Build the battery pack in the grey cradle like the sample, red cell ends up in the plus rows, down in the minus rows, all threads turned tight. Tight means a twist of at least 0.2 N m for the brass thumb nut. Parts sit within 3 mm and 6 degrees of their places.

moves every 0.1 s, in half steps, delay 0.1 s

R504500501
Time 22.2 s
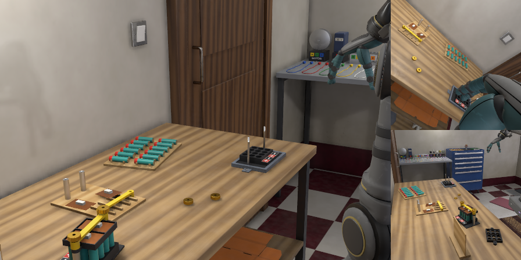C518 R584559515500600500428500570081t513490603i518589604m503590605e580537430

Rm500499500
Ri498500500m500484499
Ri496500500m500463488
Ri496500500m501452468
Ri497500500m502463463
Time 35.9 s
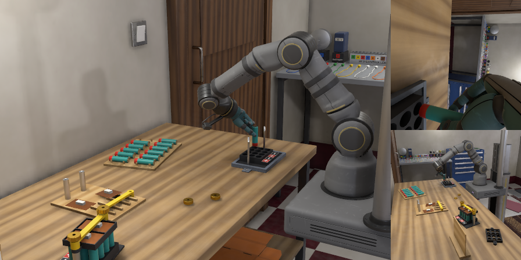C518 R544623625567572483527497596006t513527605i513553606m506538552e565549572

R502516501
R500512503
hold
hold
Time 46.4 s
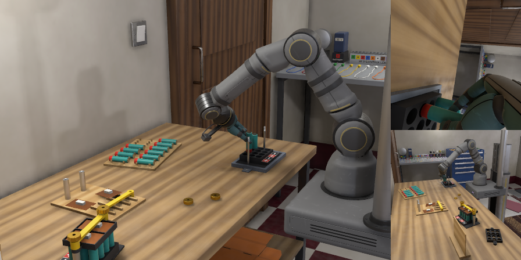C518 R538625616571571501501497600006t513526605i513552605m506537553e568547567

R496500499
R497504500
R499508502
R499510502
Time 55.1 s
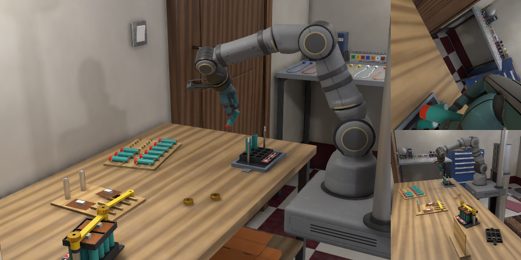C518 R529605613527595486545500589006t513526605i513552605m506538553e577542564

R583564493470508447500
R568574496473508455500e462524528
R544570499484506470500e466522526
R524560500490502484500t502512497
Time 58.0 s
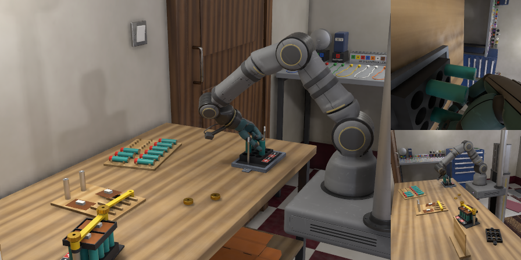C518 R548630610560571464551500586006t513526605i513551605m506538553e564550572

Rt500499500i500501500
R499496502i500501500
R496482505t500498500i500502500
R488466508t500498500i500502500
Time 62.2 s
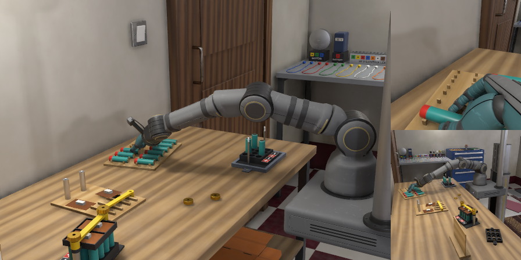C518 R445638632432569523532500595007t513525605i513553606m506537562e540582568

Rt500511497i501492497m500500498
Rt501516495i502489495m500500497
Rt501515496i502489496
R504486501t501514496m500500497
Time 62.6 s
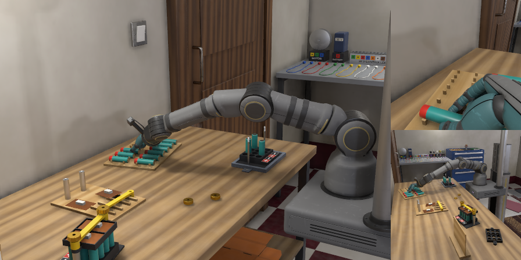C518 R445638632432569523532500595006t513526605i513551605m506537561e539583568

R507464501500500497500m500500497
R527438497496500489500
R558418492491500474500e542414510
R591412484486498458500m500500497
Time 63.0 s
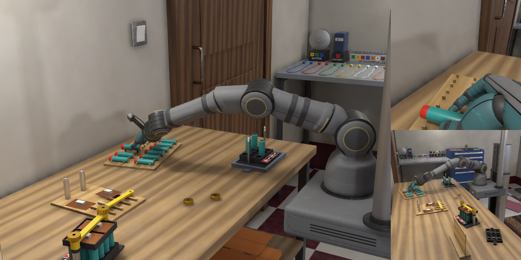C518 R446633632433571522532500595005t512526605i513552605m506537558e541579568

R615416478482498447500
R629432474480498440500
R637450474479498436500m500500498
R640464474477498435500
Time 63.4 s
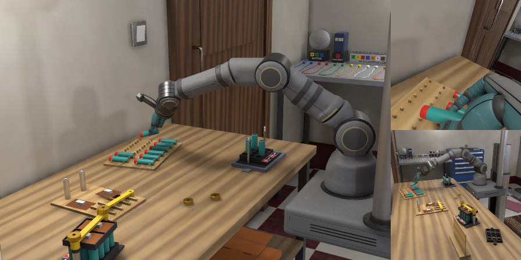C518 R465620628455588515531500595005t512526605i513552605m506537555e551561569

R640474474477498435500
R640478474479498433500m500501499
R640480474479498433500
R643482474480498432500
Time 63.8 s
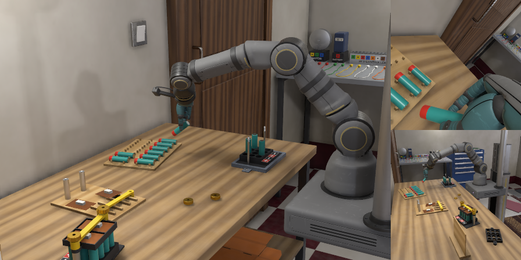C518 R490615623491600503529500596005t512526605i513552605m506537553e561552569

R643484474479500433500
R641486475480500432500
R639486475480500435500
R632488477482498436500
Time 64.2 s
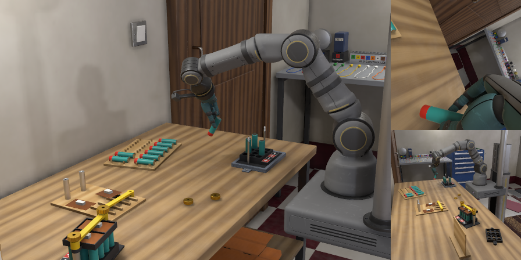C518 R512612619525597493528500596006t512526605i513552605m506538553e567547568

R623486478482500442500
R598496482486500453500
R569512488489500467500
R539522495494500479500
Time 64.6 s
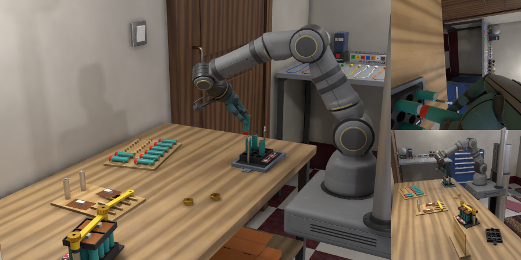C518 R538609614560578483527500596006t512526605i513552605m506538553e572544566

R517518499
hold
hold
hold
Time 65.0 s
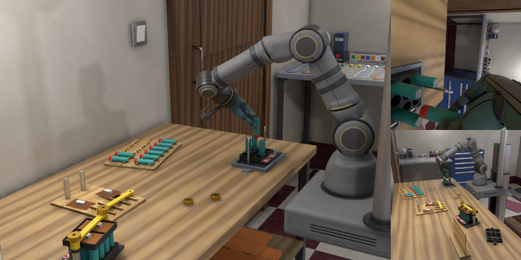C518 R543612613567572481527500596006t512526605i513552605m506538553e572544567

R500502500503500500500
R499508502506500500500
R499522502
R500534503
R502540501
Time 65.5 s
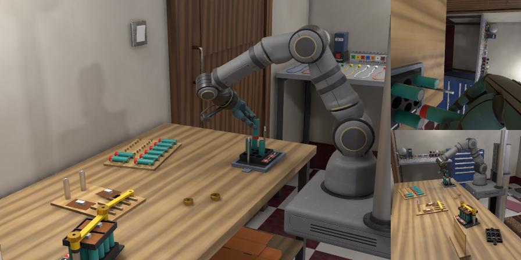C518 R543613613567572482527498596006t512526605i513552605m506538553e571545567

R502538501
R500536500
R500532500
R500528500
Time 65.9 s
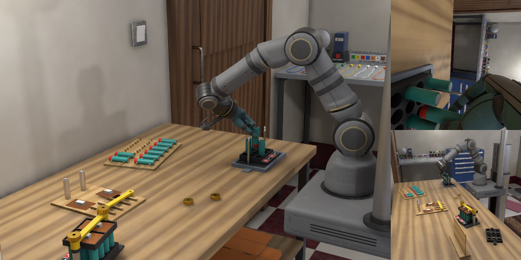C518 R543620613567572483527497596006t512526605i513552605m506538553e568546567

R502522501
R500518503
R500516503
hold
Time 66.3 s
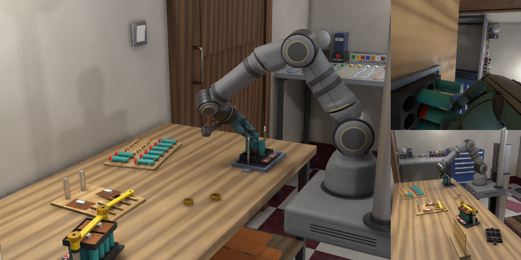C518 R543625613567572483527498596006t512526605i513552605m506538553e567547568

R500504500t503513496
hold
hold
R502506501
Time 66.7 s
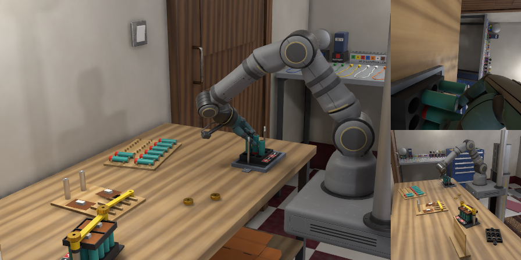C518 R543626613567572483527498596006t513526605i513552605m506538553e566548568

R500512503
R500518503
R499518502
hold
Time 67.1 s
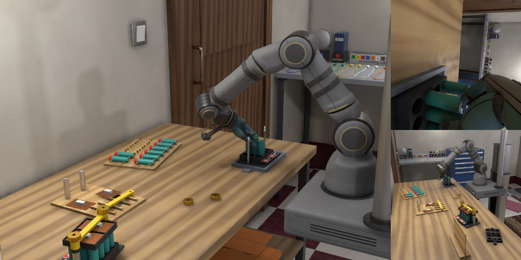C518 R543627613567572483527498596006t513526605i513552605m506538553e565548568

R502506501
hold
hold
Rt501506498i501494498
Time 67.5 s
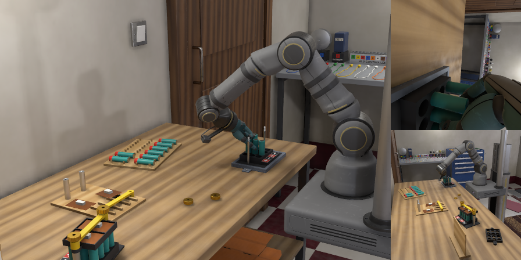C518 R543629613567572483527498596006t513526605i513552605m506538553e564549568

Rt500501500i500500501
Rt500499500i500501500
R499498502t500499500i500502500
R495484503t500498500i500502499
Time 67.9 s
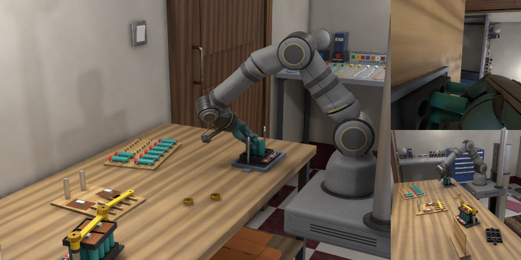C518 R543629613567572483527498596008t513525605i513553606m506538553e565549568

R488468505t500497500i500503500
R480454504500500503500t500497500i500503500
R473448503502500507500
R459448496506500524500m500499503
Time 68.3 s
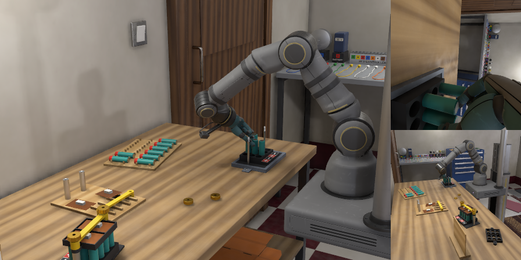C518 R541625614567572483527498596012t513522605i513556606m506538553e565548568

R444452488511500542500m500499506
R429460483515500556500m500498506
R419466483518500561500t500501500m499500505
R410478488518500564500m499500504
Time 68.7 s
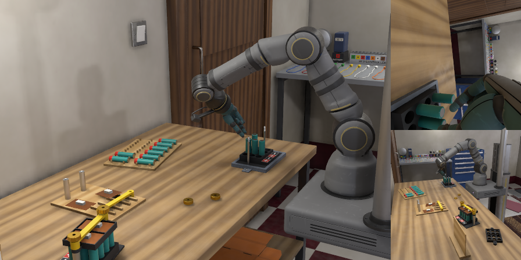C518 R534618612554583486528498596013t513521605i513557606m506537557e570545566

R402488491518500564500m500500502
R394496497518500564500m500500502
R383498504518500564500i499499500
R372500510518500564500
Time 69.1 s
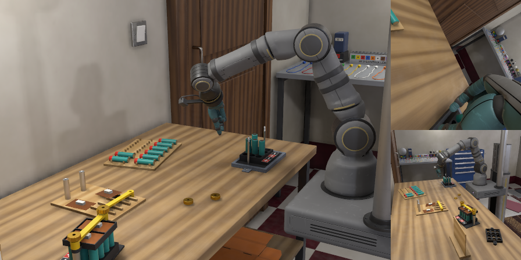C518 R514615610515599498529498596012t513522605i513557606m505536561e573543563

R364500516517500563500
R357502521517500560500
R357508524515500559500
R357518526516500554500e433552510
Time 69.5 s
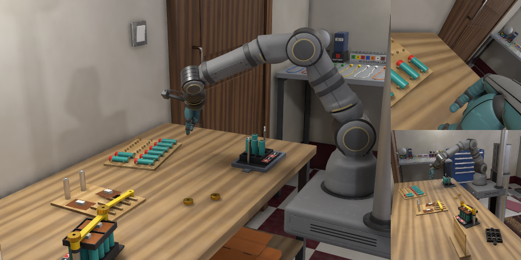C518 R489615613478597508530499595012t513522605i512557606m505536562e567547563

R363528529516500551500
R371538528514502547500
R383544528513502543500
R395550525512500537500
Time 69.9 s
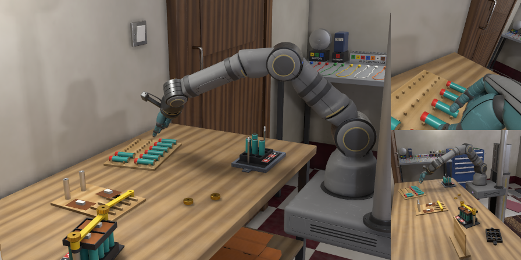C518 R467618617452586516530500595012t513522605i512557606m505536562e555557565

R408552523512500532500
R435554517509500524500
R460550513505500515500
R483534507
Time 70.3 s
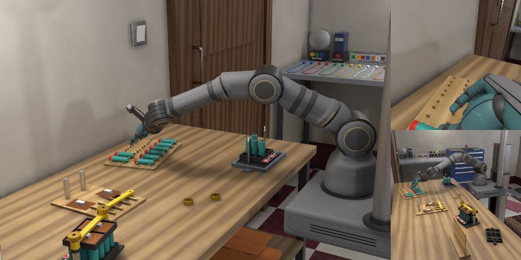C518 R448625621435573521531500595012t513522605i512557606m505536562e544572565

hold
hold
hold
hold
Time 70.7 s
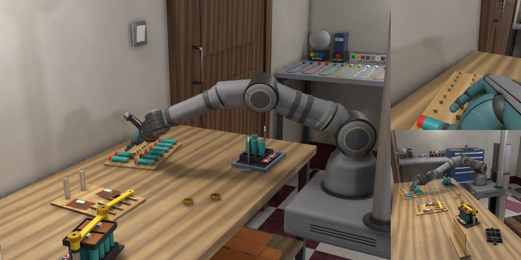C518 R445631622432569522531500595012t513522605i512557606m505536562e542576565

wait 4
R495514506
R488530508
R485540508
R488536505
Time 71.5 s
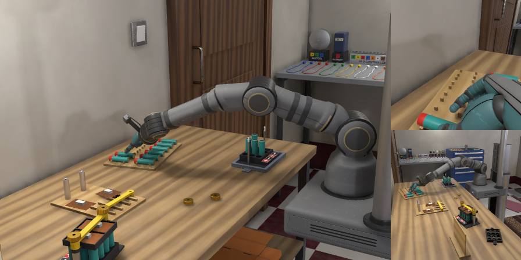C518 R443634622432570522531500595012t513522605i512557606m505536562e541578565

R493522502
hold
hold
hold
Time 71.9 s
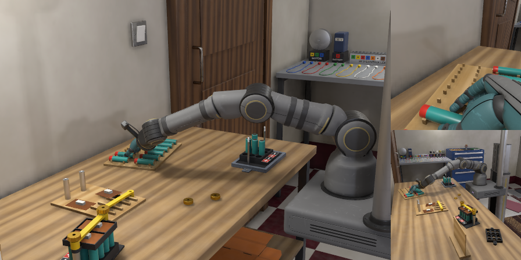C518 R442638623432570522531500595012t513522605i512557606m505536562e539583566

Rt500505500i501495500
Rt500507500i501493500
Ri501493500
Rt500503499i500497499
Rt500507498i500494498
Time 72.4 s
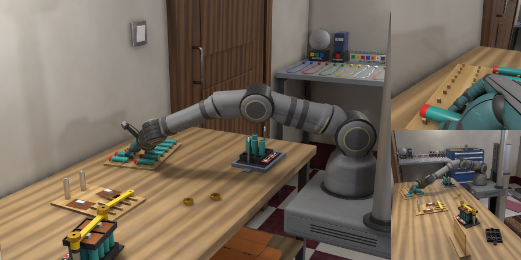C518 R442638623432569522531500595007t513525605i513553606m505536562e539583566

Rt501511496i501490496m500500498
R502496501t501513496i502488496m500500497
R503478503498500499500
R513456503498500496500m500500497
R540432503495500485500m500500497
R570420502491500471500
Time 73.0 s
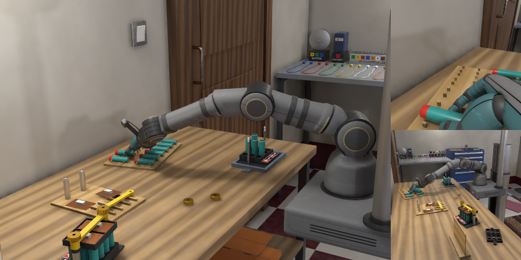C518 R442636623432570522531500595005t513526605i513552605m505537559e540581566

R599416502486500458500
R618424502484498451500m500500497
R631440503482498447500
R636456502481498443500
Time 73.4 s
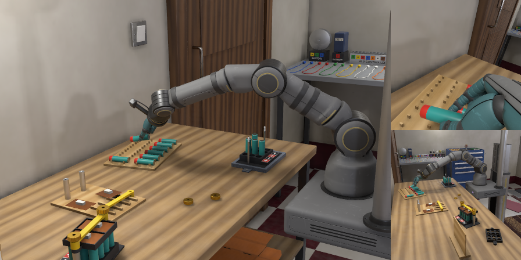C518 R455623623445582518531500595005t513526605i513552606m505537557e549564568

R639468502480498440500m500501498
R639476502479498439500
R641480503482500439500
R641482503482500439500
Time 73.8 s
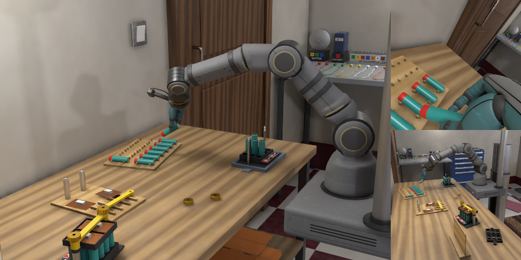C518 R482616623479597507529500596006t513526605i513552606m505537553e559553569

R641482503482498439500
R641484503480498438500
R641486503480498438500
R641486503482500439500
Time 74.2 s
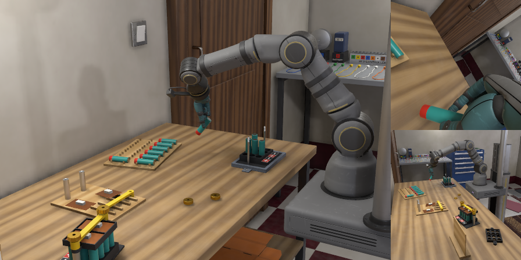C518 R504613623510599498529500596006t513526605i513552606m505538553e567548570

R638488504482500442500
R632488501483500443500
R621490502485500447500
R606492503486500453500
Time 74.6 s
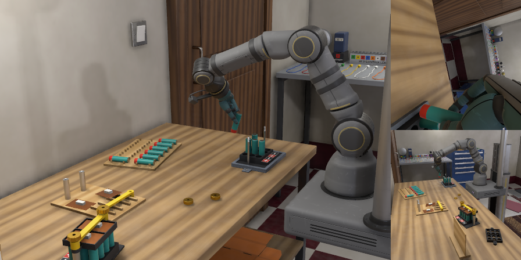C518 R532611623547587487527500596006t513526605i513552606m505538553e572545569

R578506502491500465500
R548520502493500478500
R523522501e499502510
R509512502498500496500
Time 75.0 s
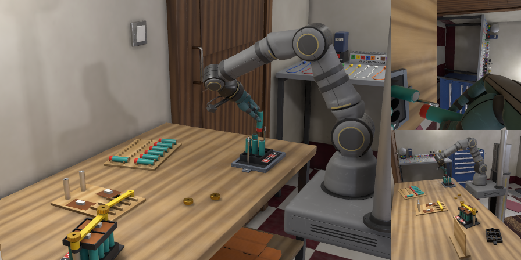C518 R548611623566573482527500596006t513526605i513552606m505538553e574544569

R502502501
hold
hold
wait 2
R499500502
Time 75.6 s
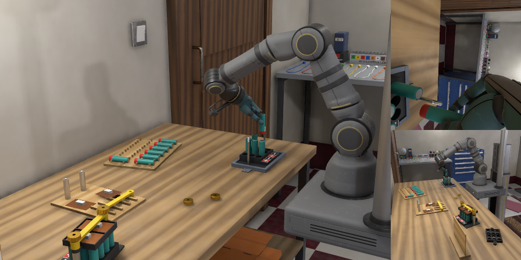C518 R549612623567572481527500596006t513526605i513552606m505538553e574544570

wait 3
R500502500501500498500
R498508499504500498500
R498522499
R500534500
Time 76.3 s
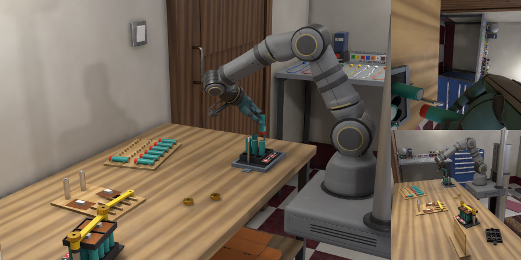C518 R549613623567572482527499596006t513526605i513552606m505538553e574544570

R502540501
R502538501
R500534500
R500532500
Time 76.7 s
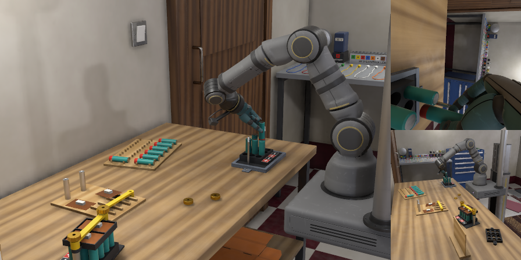C518 R549620623568572482527498596006t513526605i513552606m505538553e572545571

R500528500
R499522502
R500518500
R499514502t502512496
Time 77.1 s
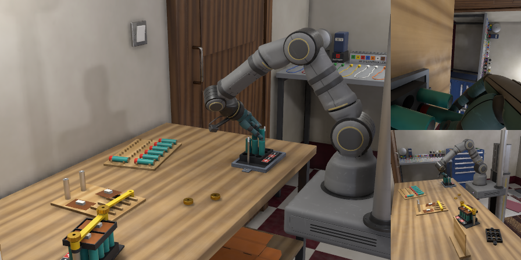C518 R549624623568572482527498596006t513526605i513552606m505538553e570547572

R502510501
hold
hold
hold
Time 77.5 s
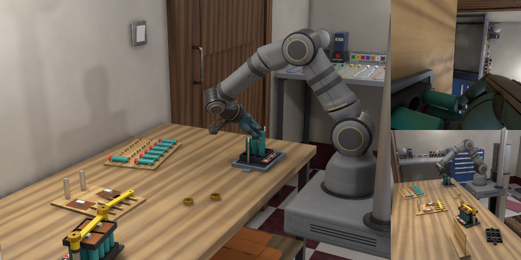C518 R549626623567572482527498596006t513526605i513552606m505538553e569547573

R499504502
R499508502
R500512500
R502510501
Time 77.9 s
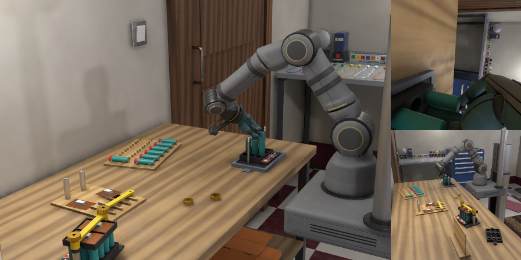C518 R549627623567572482527498596006t513526604i513552606m505538553e568548573

R502506501
hold
hold
R500500500t501509498i501491498
Rt500503499i500497499
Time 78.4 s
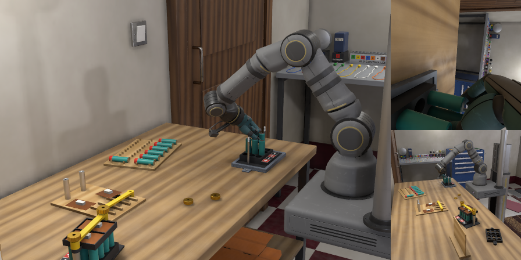C518 R549628623567572482527498596006t513526604i513552606m505538553e568548573

Rt500499500i500501500
R499498502t500499500
R495484503t500498500i500502500
R488468505t500498500i500502500
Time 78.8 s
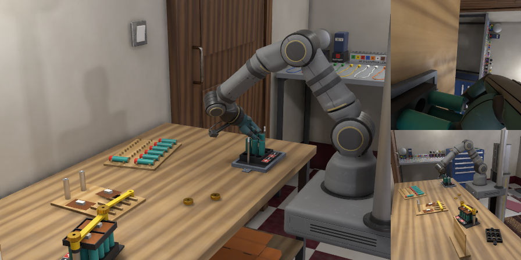C518 R549628623567572482527498596008t513525605i513554606m505538553e568548573

R478454504500500503500t500497500i500503500
R465446504502500510500m500500501
R439436497504500522500t500499500m500499504
R412430492509500535500m500499506
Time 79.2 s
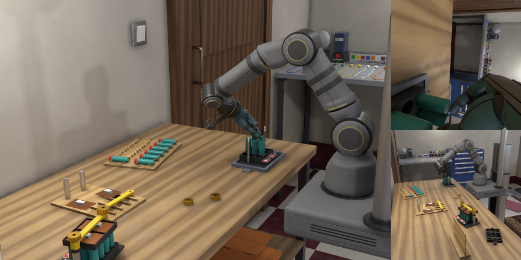C518 R545622623566573482527498596012t513522605i513556606m505538553e569547572

R387434486513500549500m500499506
R372444486516500554500m500498504
R364462485517500560500m500499503
R360476484518502561500m500500502
